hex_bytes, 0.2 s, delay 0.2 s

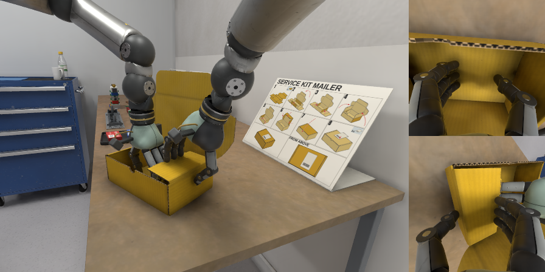R -36 228 477, -37 88 30, -70 -47 54, 66, tips 0 -43 145, 23 41 147, 0 41 147, -23 40 147. L -143 289 544, 4 100 2, -78 2 62, 64, tips 0 41 145, 23 -41 147, 0 -41 147, -23 -40 147. Base. Camera 310, 1 31 95, 100 -3 0

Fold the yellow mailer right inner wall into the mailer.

8277FE8218767AC7B48908008008008007A37FF80079A7FF8007A780080080080080080080071C800800800800800800800800800800800800800800800
